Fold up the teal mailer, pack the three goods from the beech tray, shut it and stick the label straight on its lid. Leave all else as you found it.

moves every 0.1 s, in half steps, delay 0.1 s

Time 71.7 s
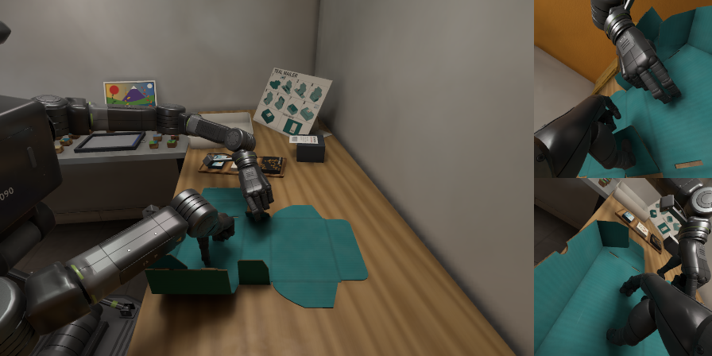C531 R467637386500600501515499599070t516503624i524587625m506588625r490540565l478540559e416588302 L495632405521596484480521596025t517481606i516425607m506456574r490460567l479461560e423585482

L500542472518496504500
hold
hold
hold
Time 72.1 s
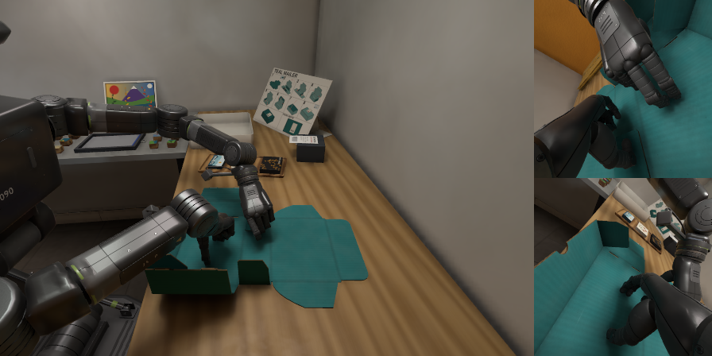C531 R467637386500600501515499599070t516503624i524587625m506589625r490540565l478540559e417588302 L495638400519598494478510597025t518480606i516425607m506456574r490460567l479461560e425585477

L498500500
L500498502t499500500
L498472516488502498500e490498524
L498442534476504494500e479502550
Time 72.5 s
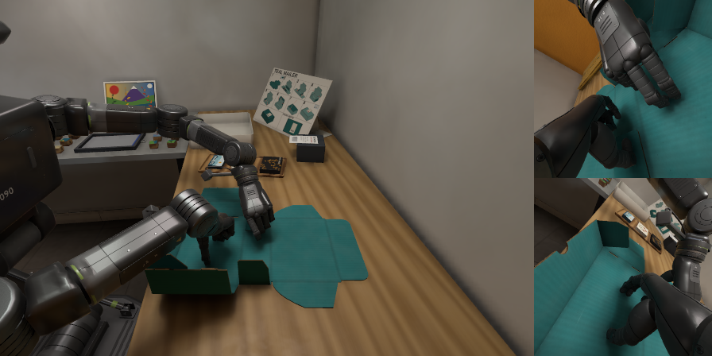C531 R467637386500600501515499599070t516503624i524587625m506589625r490540565l478540559e416588302 L495638401519598493478511597024t517480606i516425607m506456574r490460567l479461560e424585479

L499430554466506490500t499501500e467512566
L497440564466506490500
L499446570474506494500
L497450572486504498500
